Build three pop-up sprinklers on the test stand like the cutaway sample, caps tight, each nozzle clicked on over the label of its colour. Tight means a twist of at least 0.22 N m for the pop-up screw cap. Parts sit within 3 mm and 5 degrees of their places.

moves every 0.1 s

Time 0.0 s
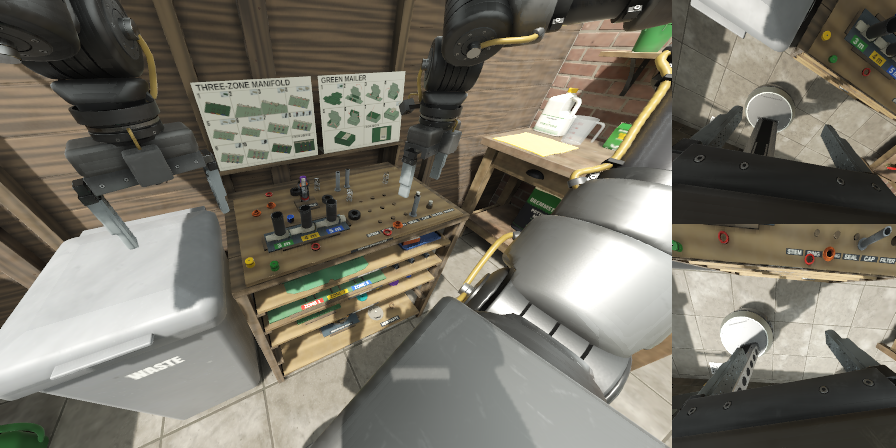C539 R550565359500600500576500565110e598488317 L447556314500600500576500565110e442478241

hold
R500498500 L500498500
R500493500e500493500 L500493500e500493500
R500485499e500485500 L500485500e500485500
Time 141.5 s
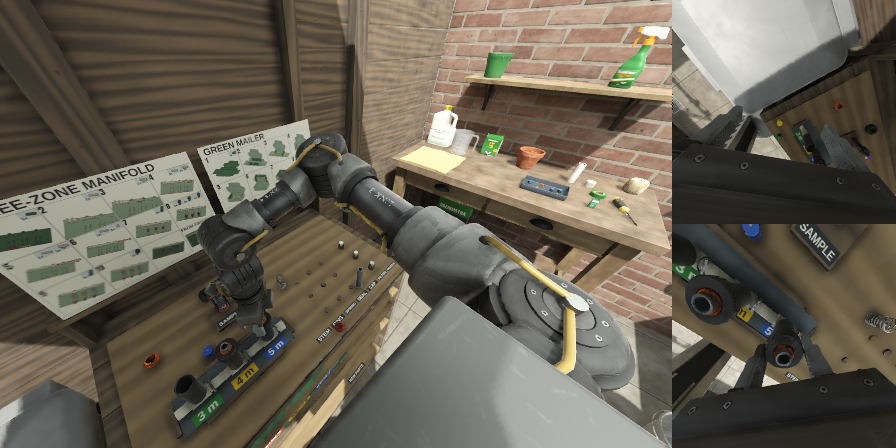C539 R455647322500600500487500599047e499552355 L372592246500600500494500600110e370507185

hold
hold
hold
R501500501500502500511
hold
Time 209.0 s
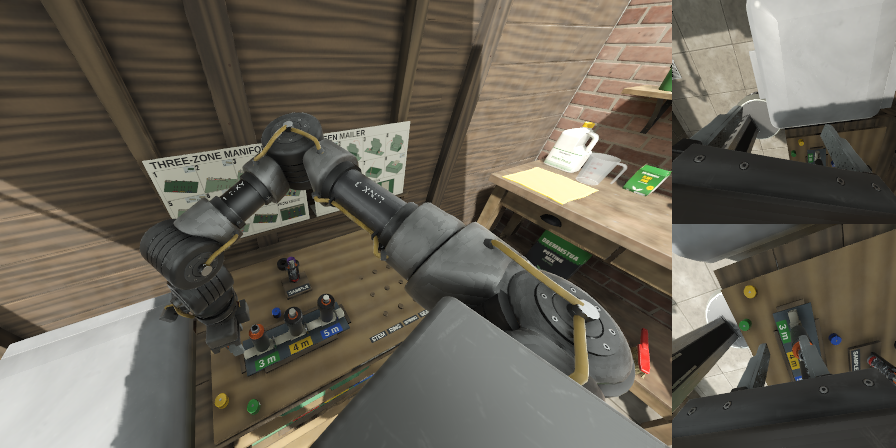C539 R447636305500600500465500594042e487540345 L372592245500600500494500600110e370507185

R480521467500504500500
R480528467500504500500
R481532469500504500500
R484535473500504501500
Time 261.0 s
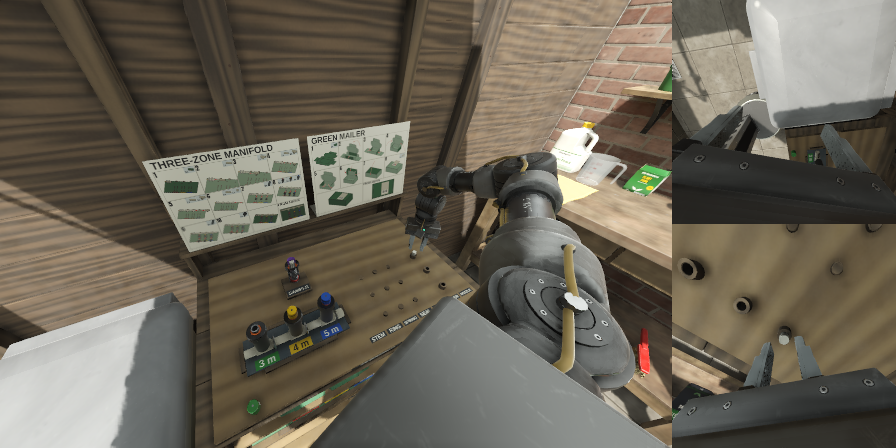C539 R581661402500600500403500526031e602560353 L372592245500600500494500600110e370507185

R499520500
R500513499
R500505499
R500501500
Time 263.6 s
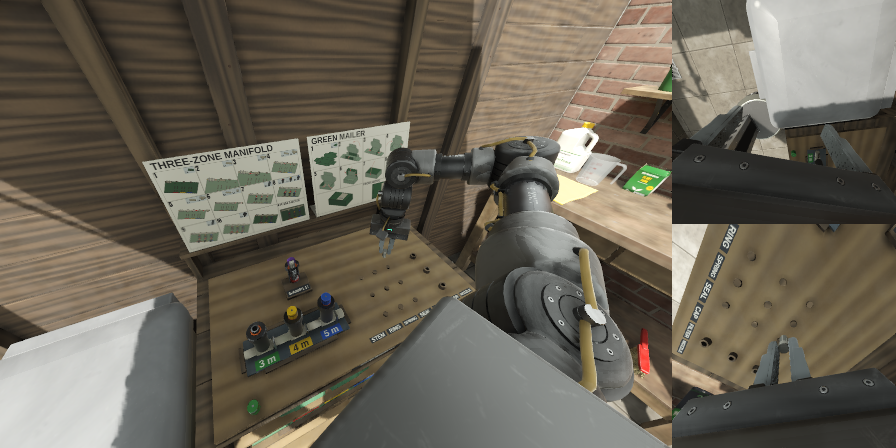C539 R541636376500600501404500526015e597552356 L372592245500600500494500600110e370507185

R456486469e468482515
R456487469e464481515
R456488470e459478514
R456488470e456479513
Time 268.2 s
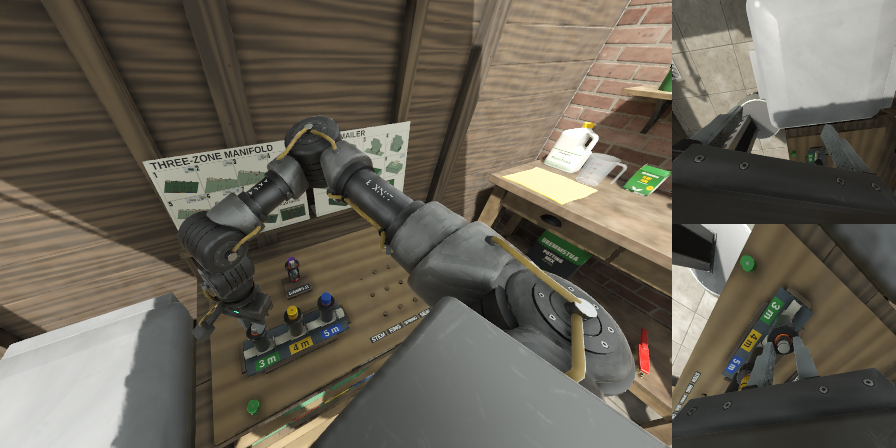C539 R453639316499600500403499526026e495543352 L372592245500600500494500600110e370507185

R500496500
R501489500
R501485495500500500515
R501485486
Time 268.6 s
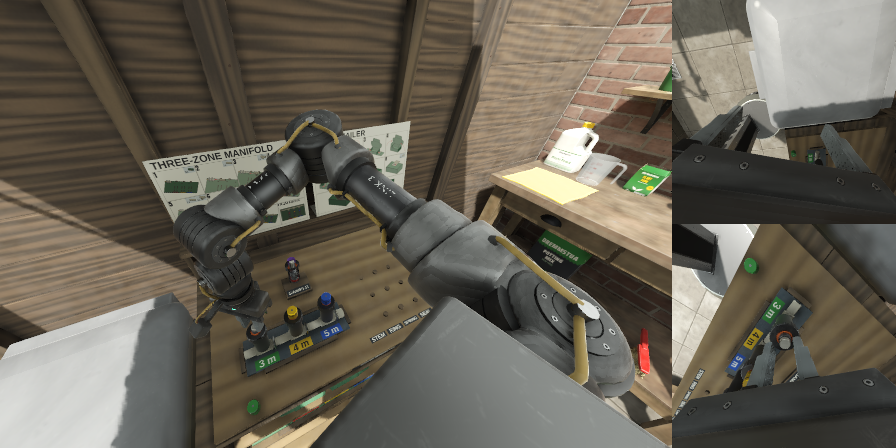C539 R454635314499600500403499526026e496541351 L372592245500600500494500600110e370507185

R501490477
R502498471
R502509466
R502520464e475514482
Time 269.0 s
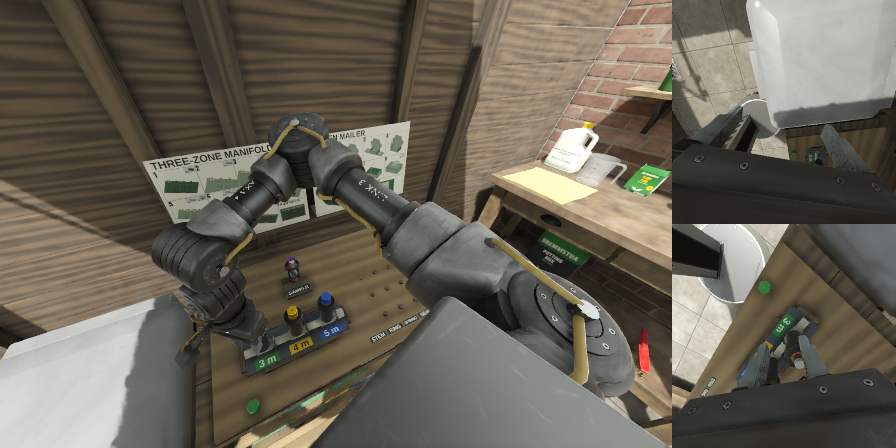C539 R454636302499600500403499526041e489540347 L372592245500600500494500600110e370507185

R502528464e473520479
R503532465
R502536467
R502538473
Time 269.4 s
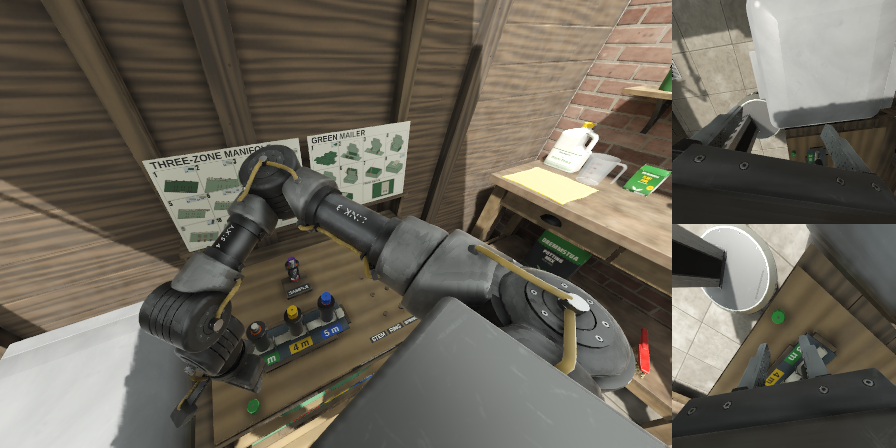C539 R455650288500600500404500526041e478551338 L372592245500600500494500600110e370507185

R501534482
R501527490
R501517496
R501508499
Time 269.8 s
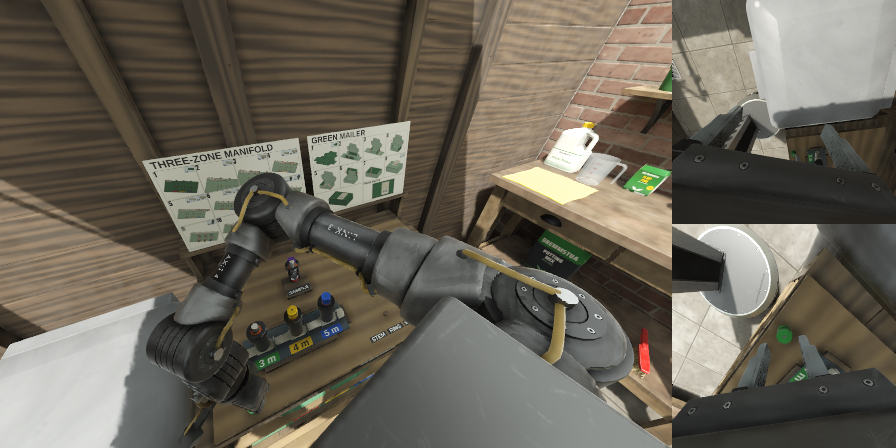C539 R455660283500600500404500526041e475562333 L372592245500600500494500600110e370507185

hold
hold
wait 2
R499510500
R499520500500500499500
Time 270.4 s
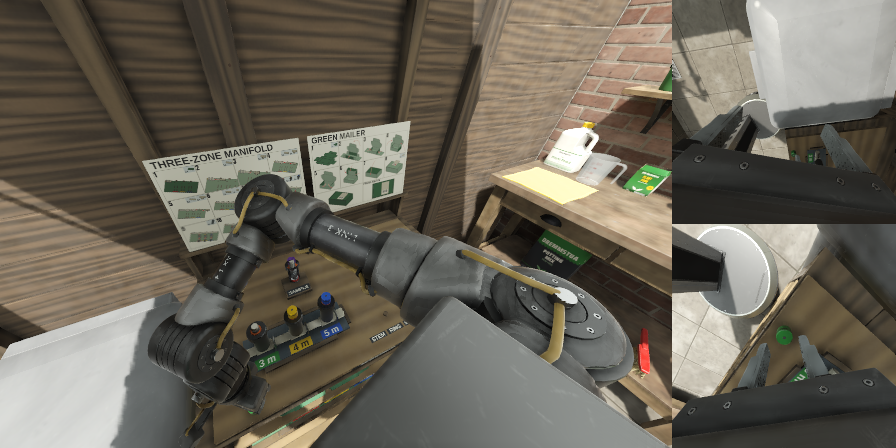C539 R455661284499600500403499526041e475564333 L372592245500600500494500600110e370507185

R499524500
R499521500
R500514500
R501506499
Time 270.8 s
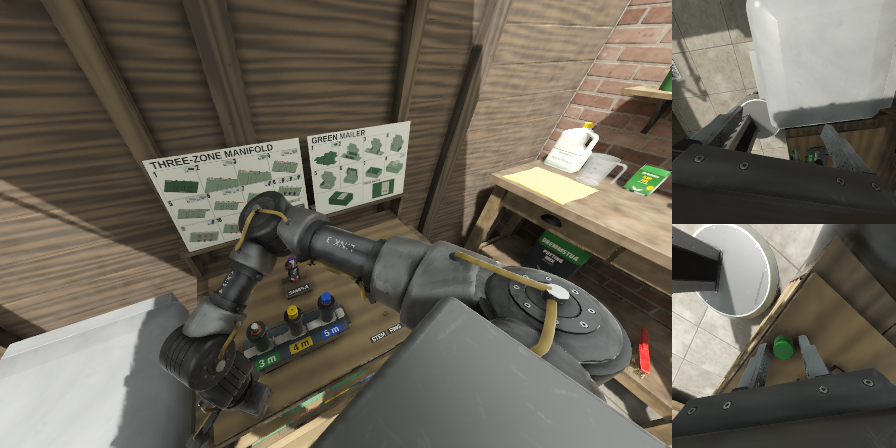C539 R455670283501600500404501526041e475571332 L372592245500600500494500600110e370507185

hold
R500500500
R500500501500500500460
hold
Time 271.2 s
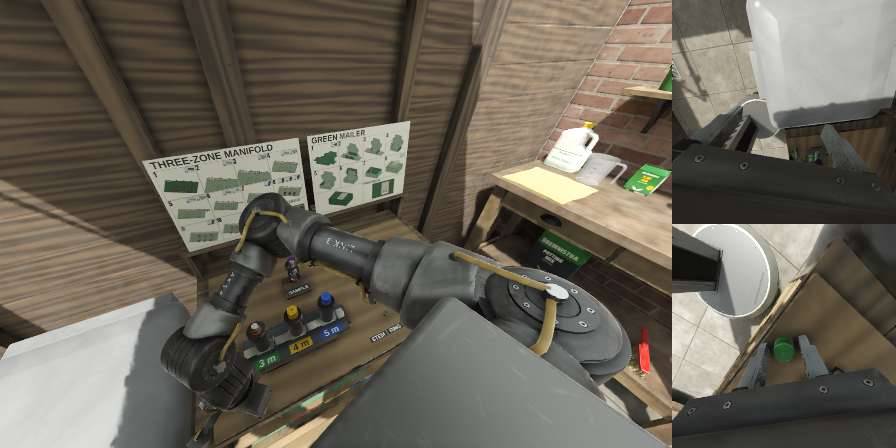C539 R455670283500600500403500526040e475571332 L372592245500600500494500600110e370507185

hold
hold
R500499500
R500496500
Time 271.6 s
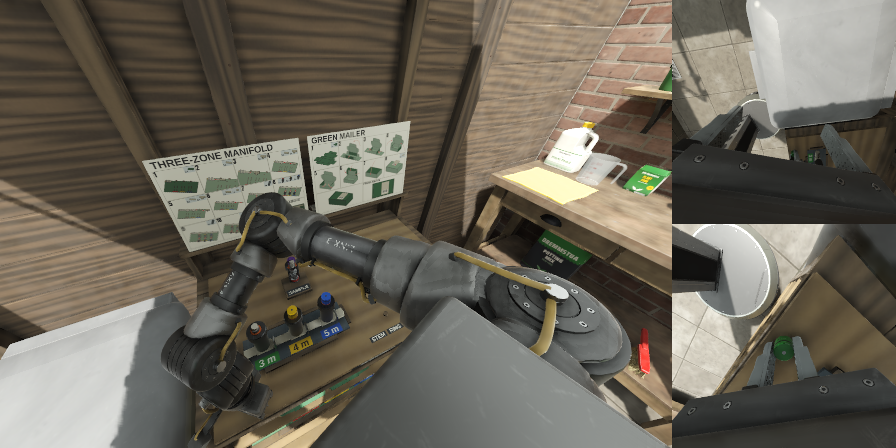C539 R455670283501600500403500526025e475571332 L372592245500600500494500600110e370507185

R500490500e499489501
R500478502e500479504
R500467506e502470507
R500459514
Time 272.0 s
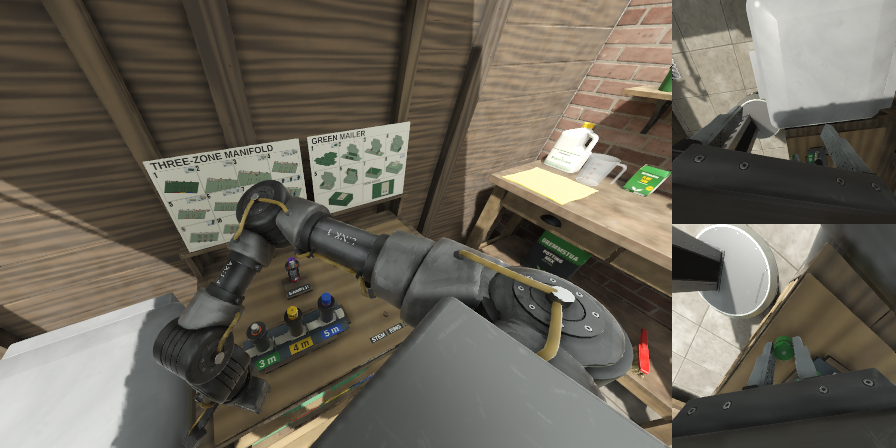C539 R455662285500600500403500526025e475563334 L372592245500600500494500600110e370507185

R500455520
R499455525
R499458529
R498460533
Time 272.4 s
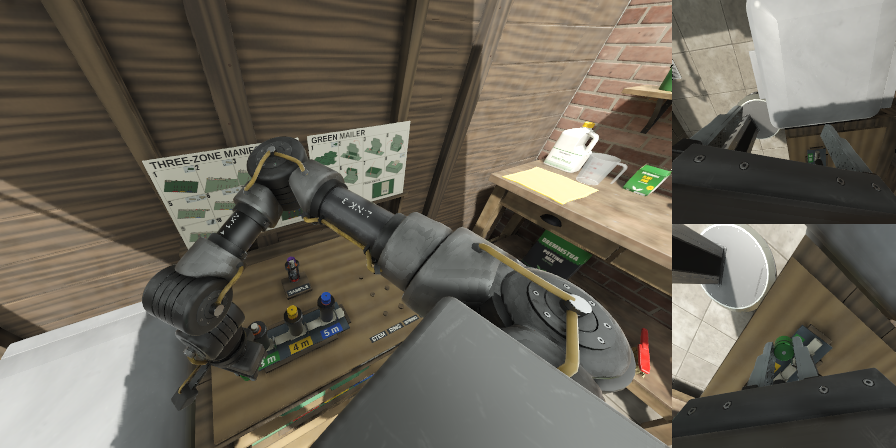C539 R454643295500600500403500526025e482547341 L372592245500600500494500600110e370507185

R498463535
R498471536
R499482534e523483515
R499493529e517491511
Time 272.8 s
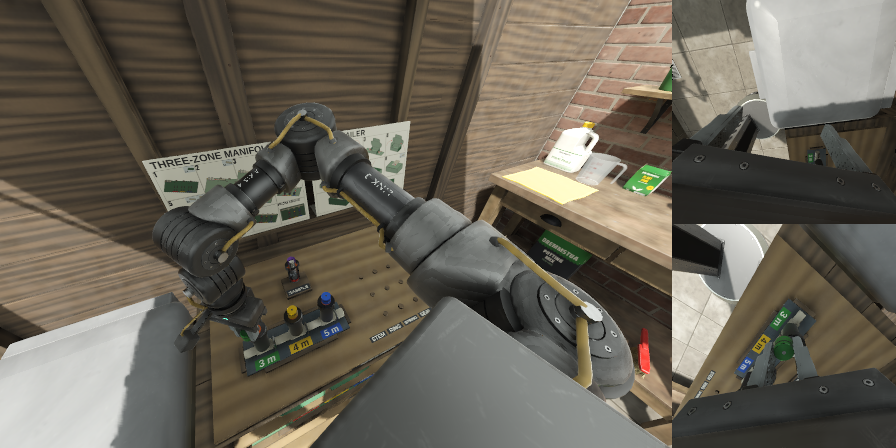C539 R454630310500600500403501526025e493537349 L372592245500600500494500600110e370507185

R499500523
R499503513
hold
hold
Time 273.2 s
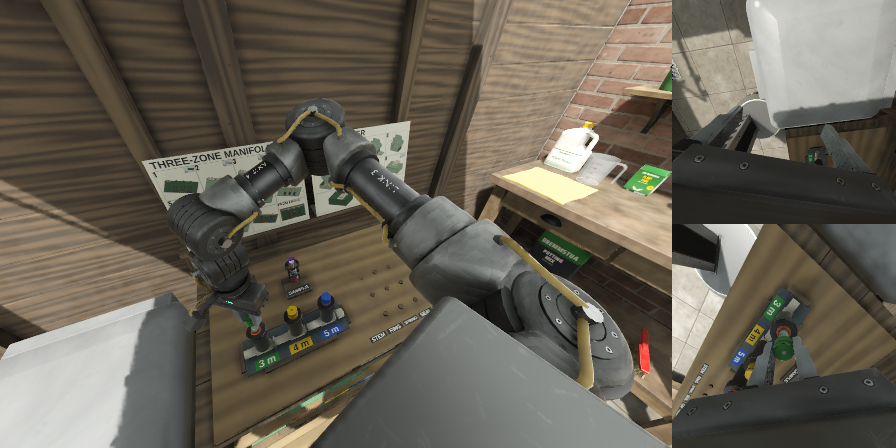C539 R453631316501600500403501526025e496536351 L372592245500600500494500600110e370507185

hold
hold
hold
hold
R501508500
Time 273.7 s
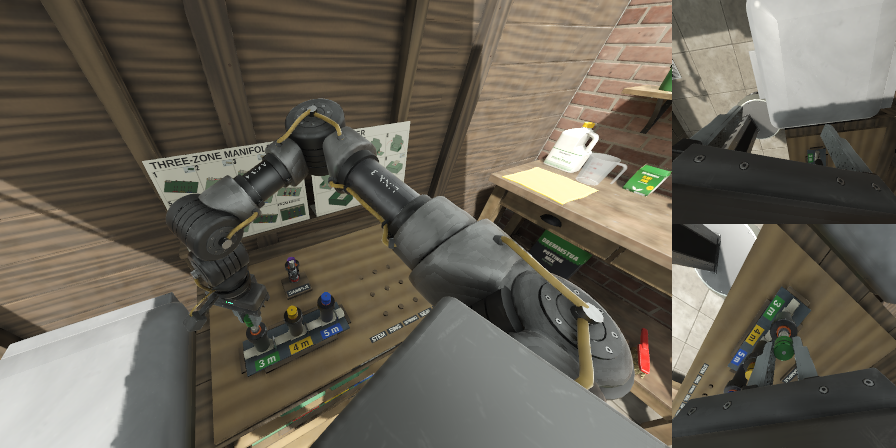C539 R453631316500600500403500526025e496536351 L372592245500600500494500600110e370507185

R501515500
R501518500500500501500
R500516500
R501514500
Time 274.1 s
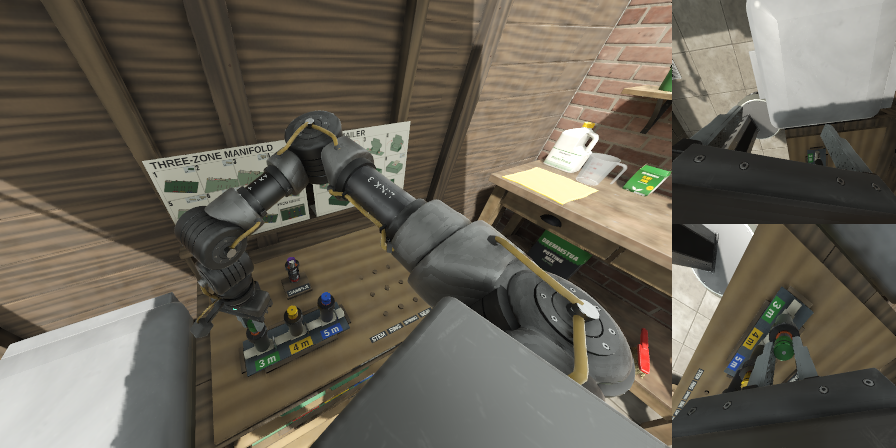C539 R454637316500600500403500526025e496542351 L372592245500600500494500600110e370507185

R500512500
R500511500
R501513500
R501514500
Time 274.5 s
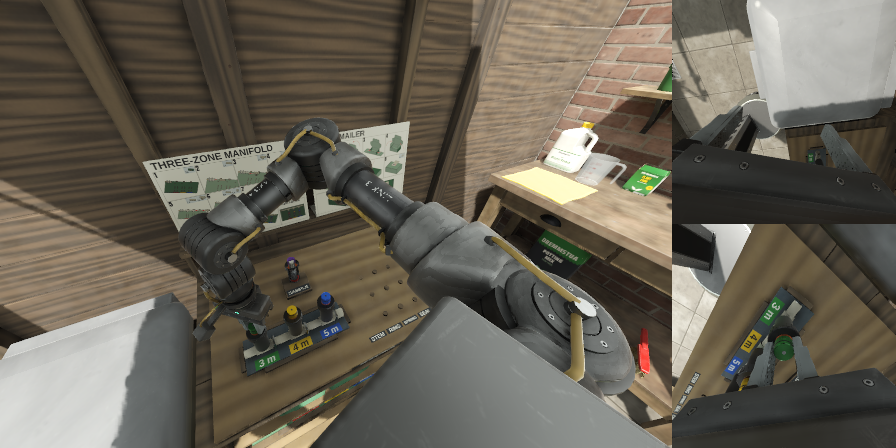C539 R453640316499600501403499526025e494545352 L372592245500600501494499600110e369507185

R501512501
R501512501
R501511501
R501507501
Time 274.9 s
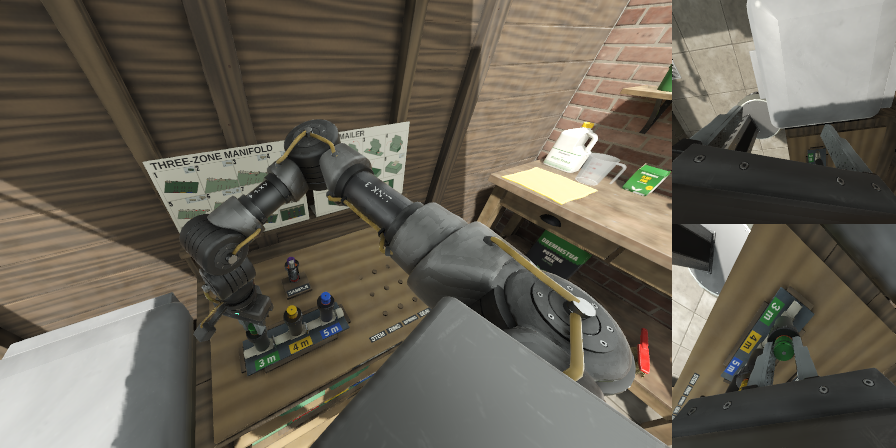C539 R453641316499600500404499526025e494545352 L372592245500600501494499600110e369507185

R501502501
R501498500
R501496500
R501495500
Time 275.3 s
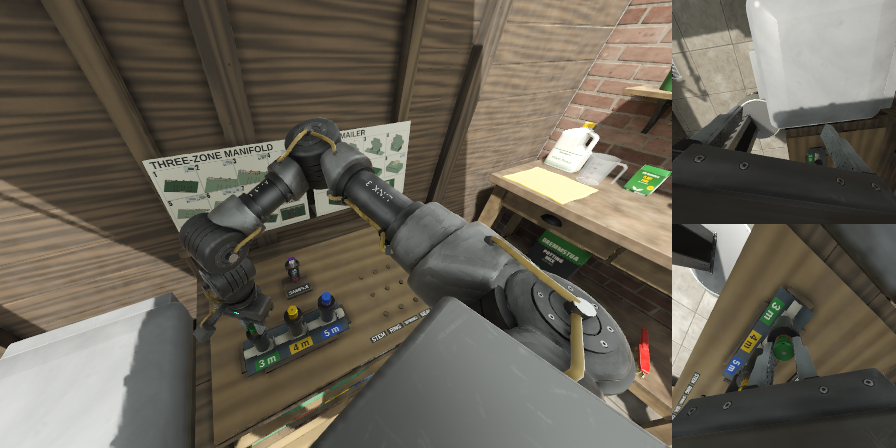C539 R454640316500600500403500526025e495544351 L372592245500600500494500600110e370507184

hold
hold
R500496500500500500511
hold
hold
